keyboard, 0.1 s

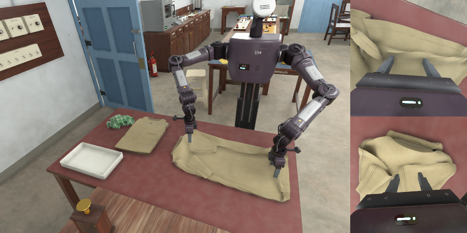R 35 835 1016, 0 100 0, 8 0 100, 50. L 484 912 797, 0 100 0, -18 0 -98, 79. Base. Camera 932, -4 55 83, 100 7 0

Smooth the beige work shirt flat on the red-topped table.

L> d3 f1 s1
